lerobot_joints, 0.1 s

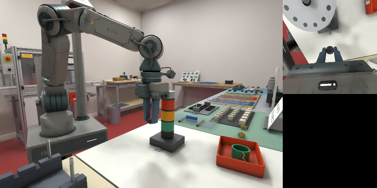R joints 5 29 42 93 -22 67 -52, 527 223 128, 0 -1 -100, 100 8 0, 26. Torso joints 452. Camera 903 -82 286, -80 57 -16, 58 81 -1
{"j1.pos": 4.6, "j2.pos": 29.3, "j3.pos": 42.4, "j4.pos": 92.7, "j5.pos": -21.5, "j6.pos": 66.7, "j7.pos": -51.7, "grip.pos": 23, "t1.pos": 451.9}

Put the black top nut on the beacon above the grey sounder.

{"j1.pos": 6.9, "j2.pos": 29.8, "j3.pos": 48.7, "j4.pos": 88.8, "j5.pos": -23.1, "j6.pos": 72.3, "j7.pos": -73.8, "grip.pos": 0, "t1.pos": 451.8}
